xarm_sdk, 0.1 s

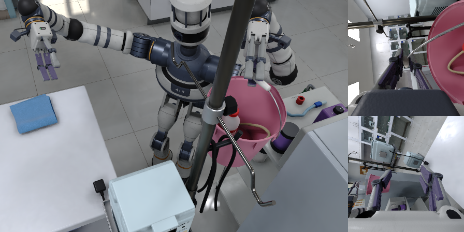R 488 -307 1243, 61 70 -37, 2 -48 -88, 70. L 459 270 1443, 97 19 -11, -13 7 -99, 13. Camera 1047 254 1966, -60 -16 -78, -37 93 8
right.set_servo_cartesian([488.2, -306.7, 1242.9, -112.7, -17.9, -33.5])
right.set_gripper_position(496)
left.set_servo_cartesian([458.7, 270.4, 1443.3, -96.6, 5.2, -79.4])
left.set_gripper_position(95)

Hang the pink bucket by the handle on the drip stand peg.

right.set_servo_cartesian([488.0, -306.9, 1243.0, -112.7, -17.9, -33.4])
left.set_servo_cartesian([492.3, 290.2, 1447.3, -96.1, 5.1, -80.9])
left.set_gripper_position(0)
